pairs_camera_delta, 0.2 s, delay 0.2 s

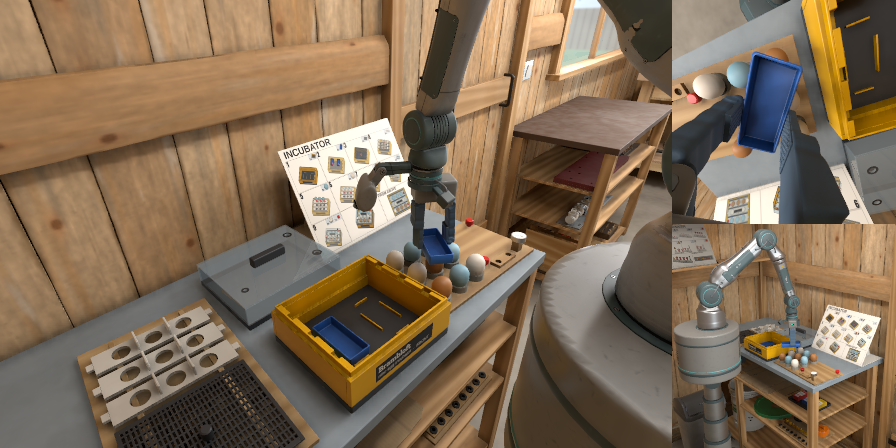R 185 36 851, 5 87 49, -100 8 -5, 49. Base. Camera 1420, -5 -87 -49

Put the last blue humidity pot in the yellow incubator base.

position x=-61 y=+26 z=-57 rotation rx=-1.1 ry=-15.5 rz=-8.5 grip=-6 | base forward=+0 left=+0 turn_left=+0.0
